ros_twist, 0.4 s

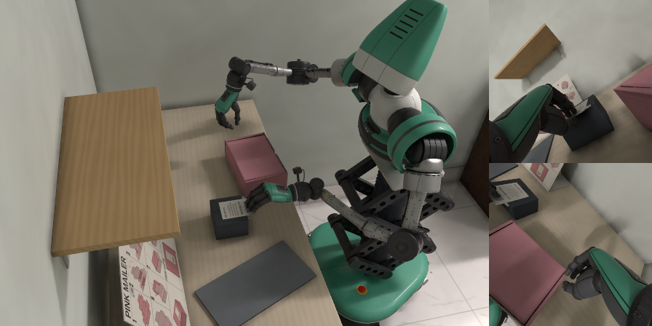R 547 -246 158, -29 3 -96, 92 30 -26, 10, tips 15 34 124, 21 59 125, 4 59 125, -12 60 121, -28 62 109. L 560 93 81, 79 0 -62, -62 0 -79, 6, tips 15 -36 125, 21 -56 126, 4 -56 126, -13 -55 122, -27 -57 109. Base. Camera 830 1180 1285, -16 -72 -67, -98 22 0

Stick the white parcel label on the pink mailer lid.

right_twist: {linear: {x: 0.000, y: 0.000, z: 0.000}, angular: {x: 0.00, y: 0.00, z: 0.00}}
right_gripper: {position: 0.011}
right_thumb: {thumb_x: 0.000, thumb_y: 0.000, thumb_z: 0.000}
right_index: {index_x: 0.000, index_y: 0.000, index_z: 0.000}
right_middle: {middle_x: 0.000, middle_y: 0.000, middle_z: 0.000}
right_ring: {ring_x: 0.000, ring_y: 0.000, ring_z: 0.000}
right_little: {little_x: 0.000, little_y: 0.000, little_z: 0.000}
left_twist: {linear: {x: 0.000, y: 0.000, z: 0.000}, angular: {x: 0.00, y: 0.00, z: 0.00}}
left_gripper: {position: 0.000}
left_thumb: {thumb_x: 0.004, thumb_y: -0.031, thumb_z: -0.014}
left_index: {index_x: 0.000, index_y: 0.016, index_z: -0.007}
left_middle: {middle_x: 0.000, middle_y: 0.009, middle_z: -0.006}
left_ring: {ring_x: 0.001, ring_y: 0.010, ring_z: -0.001}
left_little: {little_x: 0.000, little_y: 0.008, little_z: 0.000}
cmd_vel: {linear: {x: 0.000, y: 0.000}, angular: {z: 0.000}}
